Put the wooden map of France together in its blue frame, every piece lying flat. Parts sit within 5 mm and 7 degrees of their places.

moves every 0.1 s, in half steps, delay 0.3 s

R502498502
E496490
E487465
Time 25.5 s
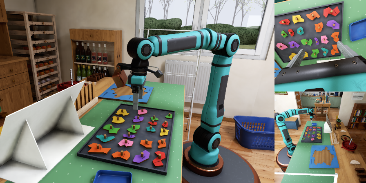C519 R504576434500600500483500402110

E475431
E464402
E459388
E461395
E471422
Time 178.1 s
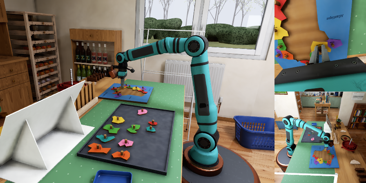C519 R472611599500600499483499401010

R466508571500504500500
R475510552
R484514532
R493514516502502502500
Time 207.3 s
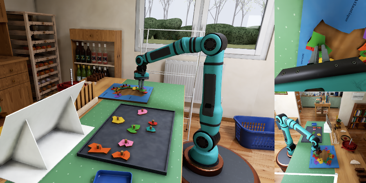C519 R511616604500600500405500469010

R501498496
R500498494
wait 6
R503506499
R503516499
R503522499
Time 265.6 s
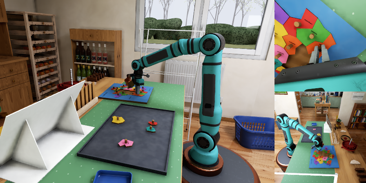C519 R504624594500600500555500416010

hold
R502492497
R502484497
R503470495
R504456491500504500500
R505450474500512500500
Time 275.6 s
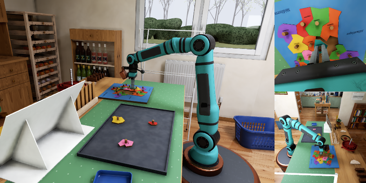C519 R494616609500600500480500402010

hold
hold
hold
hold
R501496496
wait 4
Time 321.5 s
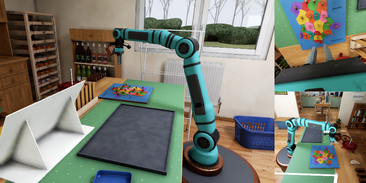C519 R466570615500600500480500402024

hold
hold
hold
hold
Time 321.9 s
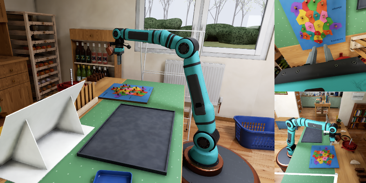C519 R466570615500600500480500402024

done
